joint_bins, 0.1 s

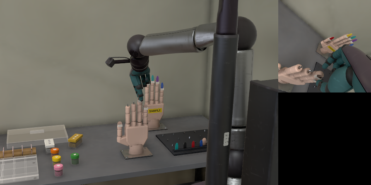R joints 4 5 29 96 -39 60 50, 506 94 233, -5 -19 -98, 97 -26 1, 16, tips 14 25 124, 15 69 125, 6 43 70, -10 40 63, -22 40 57. Torso joints 538. Camera -708 657 616, 88 -40 -27, -42 -91 1

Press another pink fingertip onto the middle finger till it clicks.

128 128 128 127 129 129 127 41 128 128 129 128 128 128 128 128 128 128 128 128 128 128 128 128
